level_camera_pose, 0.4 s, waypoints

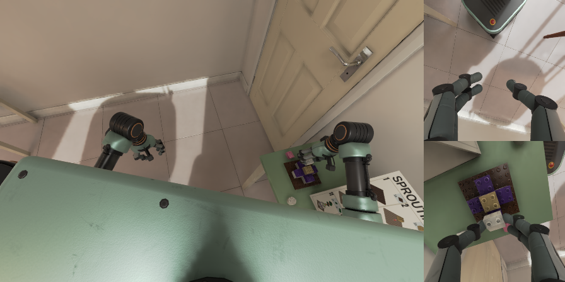R 414 670 235, -1 100 0, -100 -1 7, 30, tips 0 -21 146, 12 21 147, -12 30 146. L -254 664 257, 0 100 0, -86 0 -52, 42, tips 0 30 146, 12 -29 147, -12 -28 146. Base. Camera 1501, 0 90 43, 100 0 0
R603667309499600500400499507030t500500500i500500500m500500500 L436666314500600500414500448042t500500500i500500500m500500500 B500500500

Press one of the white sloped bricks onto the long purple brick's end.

R603671309499600501400499507015t500509497i500487496 Lt500499500
